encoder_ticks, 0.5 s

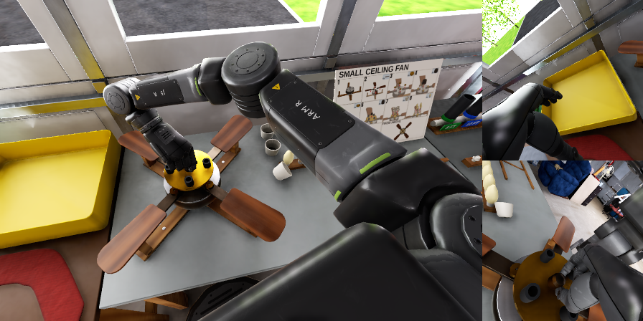R joints 91 1 -112 54 -59 111 25, 439 -63 163, -8 -3 -100, -89 -44 8, 5, tips 11 34 122, 15 63 124, 6 45 63, -10 43 56, -22 42 51. L joints 117 77 -104 116 77 -70 42, 446 352 325, 0 0 -100, -100 0 0, 96, tips 15 12 123, 21 -106 124, 4 -106 125, -13 -107 122, -28 -104 102. Torso joints 357. Base. Head -28 52. Camera 62 -31 641, 54 -29 -79, -47 -88 1
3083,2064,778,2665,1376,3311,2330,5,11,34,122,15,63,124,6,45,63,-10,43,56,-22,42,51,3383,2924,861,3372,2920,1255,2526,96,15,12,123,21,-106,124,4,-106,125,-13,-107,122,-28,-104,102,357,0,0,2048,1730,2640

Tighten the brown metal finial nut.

3086,2071,778,2668,1376,3315,2331,8,11,32,123,15,65,124,6,45,63,-10,43,56,-21,42,50,3382,2923,861,3370,2920,1256,2526,96,15,12,123,21,-106,124,4,-106,125,-13,-107,122,-28,-104,102,357,0,0,2048,1731,2639
